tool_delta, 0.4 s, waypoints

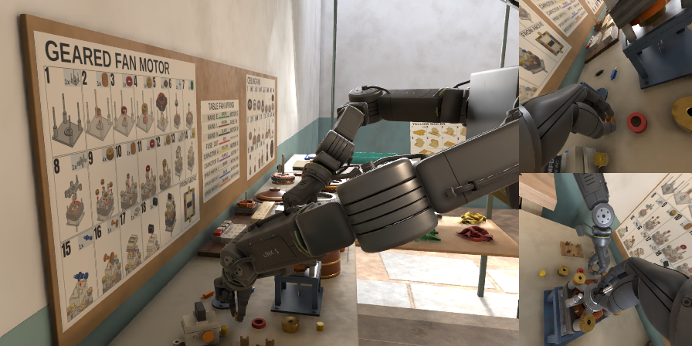R 87 289 875, -6 100 -4, -84 -7 -54, 9, tips 13 29 104, 20 51 105, 6 50 105, -9 36 47, -18 35 43. L -44 433 781, -2 100 6, 31 6 -95, 8, tips 13 -28 105, 20 -49 105, 5 -50 105, -8 -35 50, -18 -34 46. Camera 453, 0 18 98, 100 0 0

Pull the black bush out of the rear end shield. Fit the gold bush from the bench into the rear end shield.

R486487434500500500491t501508498i499498499m500498499r500500500l500500501 L527487417500500507492t500492497i499503499m500503499r499499499l500499499
